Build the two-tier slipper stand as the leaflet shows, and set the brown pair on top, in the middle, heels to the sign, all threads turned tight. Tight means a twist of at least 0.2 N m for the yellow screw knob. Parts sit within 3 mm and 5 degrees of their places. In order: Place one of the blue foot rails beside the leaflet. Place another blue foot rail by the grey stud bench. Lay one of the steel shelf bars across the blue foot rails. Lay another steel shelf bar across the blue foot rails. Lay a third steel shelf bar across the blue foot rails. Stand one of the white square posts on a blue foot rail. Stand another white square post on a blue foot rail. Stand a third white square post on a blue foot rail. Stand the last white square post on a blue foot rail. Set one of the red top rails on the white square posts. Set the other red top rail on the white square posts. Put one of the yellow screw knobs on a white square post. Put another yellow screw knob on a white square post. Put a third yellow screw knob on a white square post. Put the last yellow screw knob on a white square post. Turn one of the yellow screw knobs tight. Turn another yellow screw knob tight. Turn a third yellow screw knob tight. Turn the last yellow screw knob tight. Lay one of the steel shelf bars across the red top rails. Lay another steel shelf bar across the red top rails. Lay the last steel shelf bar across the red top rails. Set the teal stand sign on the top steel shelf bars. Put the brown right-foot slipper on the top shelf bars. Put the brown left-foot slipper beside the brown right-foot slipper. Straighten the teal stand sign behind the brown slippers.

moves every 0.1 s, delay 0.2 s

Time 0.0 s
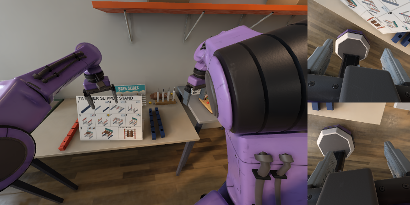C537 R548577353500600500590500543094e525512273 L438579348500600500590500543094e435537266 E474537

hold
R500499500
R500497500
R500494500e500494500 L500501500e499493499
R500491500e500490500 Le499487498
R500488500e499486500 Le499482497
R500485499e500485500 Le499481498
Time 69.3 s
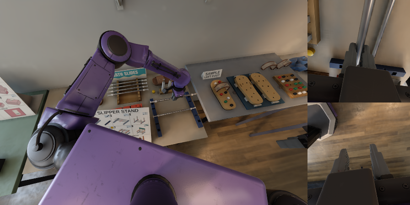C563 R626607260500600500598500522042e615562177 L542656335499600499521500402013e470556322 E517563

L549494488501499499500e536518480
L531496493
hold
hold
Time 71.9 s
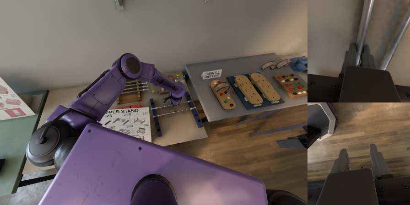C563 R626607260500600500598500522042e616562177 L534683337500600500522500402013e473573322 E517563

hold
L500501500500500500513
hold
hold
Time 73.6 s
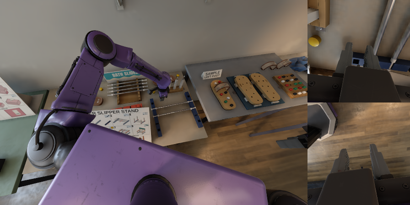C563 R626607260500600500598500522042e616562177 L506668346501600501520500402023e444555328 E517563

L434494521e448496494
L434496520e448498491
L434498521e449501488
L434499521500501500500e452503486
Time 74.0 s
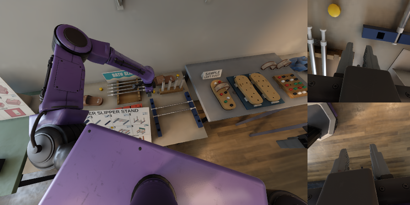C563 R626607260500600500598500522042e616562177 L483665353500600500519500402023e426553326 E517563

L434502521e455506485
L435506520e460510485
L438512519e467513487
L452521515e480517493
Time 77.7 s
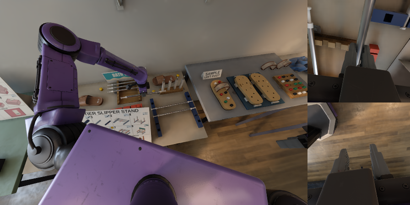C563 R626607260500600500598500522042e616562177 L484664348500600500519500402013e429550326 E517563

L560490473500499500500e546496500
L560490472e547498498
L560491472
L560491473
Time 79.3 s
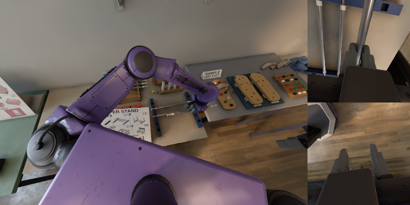C563 R625607260500600500598500522042e615562177 L562654312499600500521500402013e487560311 E517563

hold
hold
L500499500500499500500
hold
hold
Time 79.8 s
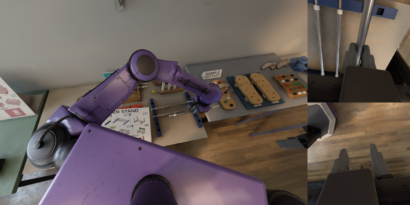C563 R626607260500600500598500522042e616562177 L563654312500600500521500402013e488561311 E517563

L499500500
L491503498
L476510495
L462519492
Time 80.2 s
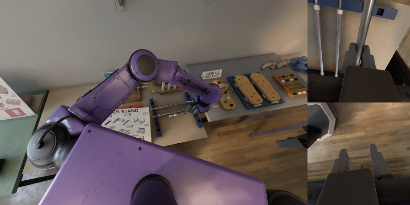C563 R626607260500600500598500522042e615562177 L562654312500600500522500402013e487560311 E517563

L452529490e479493515
L453539489e482504514
L460548491
L472549493
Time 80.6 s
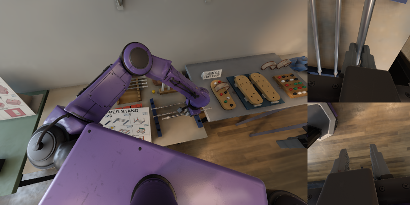C563 R626607260500600500598500522042e616562177 L548663309500600500522500402013e481558316 E517563

L484543496
L493533498
L498524499
L499516500
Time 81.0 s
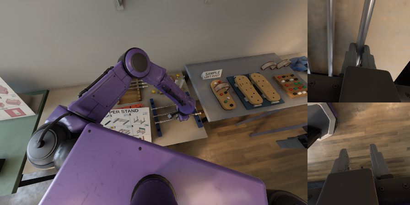C563 R626607260500600500598500522042e615562177 L541678307500600500522500402013e481565317 E517563

hold
hold
hold
hold
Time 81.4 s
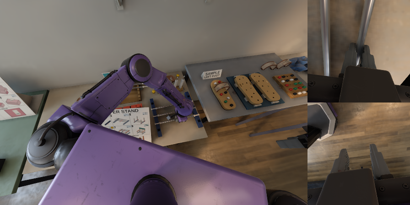C563 R626607260500600500598500522042e615562177 L541682307500600500522500402013e482568316 E517563

L500503500
L500506500
L500506500
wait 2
L500501500500500500513
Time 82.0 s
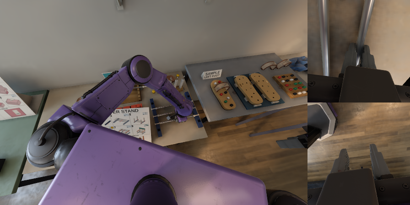C563 R626607260500600500598500522042e616562177 L541684307500600500522500402013e483569316 E517563

hold
hold
hold
L499497500
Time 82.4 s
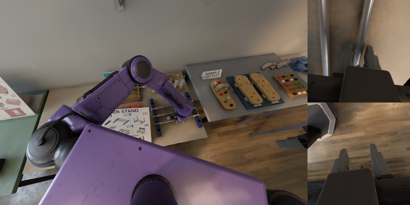C563 R626607260500600500598500522042e615562177 L541684307500600500522500402026e483569316 E517563

L499488500
L497476503e491482505
L489465514e481476511
L478460526e468470516
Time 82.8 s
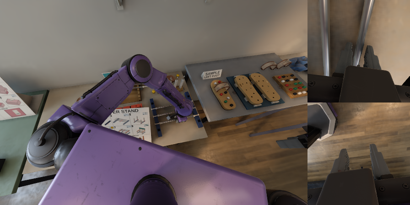C563 R626607260500600500598500522042e615562177 L540681307500600500522500402026e482566316 E517563

L468459536e458468518
L461461540e453470517
L458462541e449471514
L455463541e447474511
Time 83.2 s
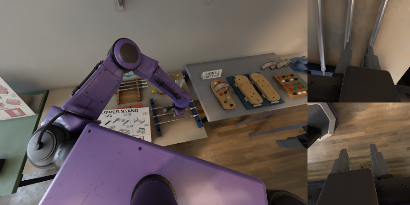C563 R626607260500600500598500522042e616562177 L531667318500600500522500402026e469556322 E517563

L452464539e445476507
L450465537e444477503
L448465533e442479499
L446465531e441481495
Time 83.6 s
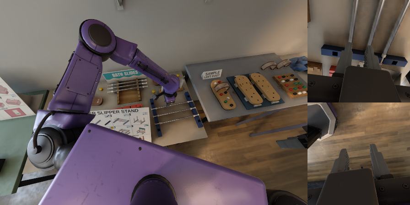C563 R626607260500600500598500522042e615562177 L515654331500600500522500402026e450546325 E517563

L443466527e440483491
L442466524e440485487
L441466520e440487482
L439466517e440490478
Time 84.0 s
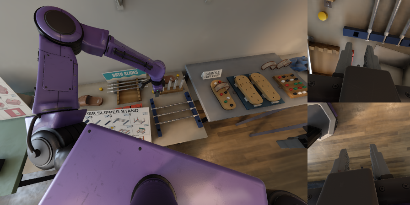C563 R626607260500600500598500522042e616562177 L497642341501600500522500402026e429540322 E517563

L438467513e440493473
L436467509e440497468
L436468505e441502464
L436468501e442508461
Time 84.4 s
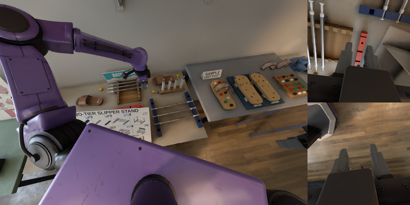C563 R626607260500600500598500522042e616562177 L476631346501600500522500402026e408538314 E517563

L435469497
L435470494
L436472490e445548454
L438473487e450573457
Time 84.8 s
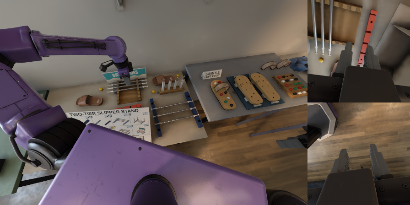C563 R626607260500600500598500522042e616562177 L454619346501600501522500402026e388542299 E517563

L445477487e463583465
L454482489e479574473
L469489493e490545484
hold
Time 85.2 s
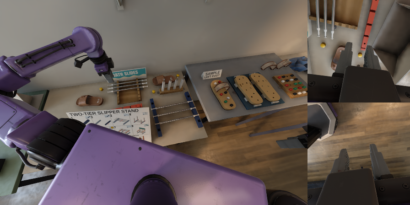C563 R626607260500600500598500522042e616562177 L435611342501600501522500402026e374568286 E517563

hold
hold
hold
hold
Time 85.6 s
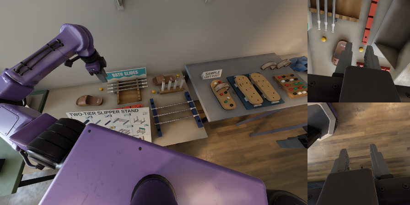C563 R626607260500600500598500522042e615562177 L431609341500600500522500402026e372573284 E517563

hold
B500500501
B500500510
B500500527
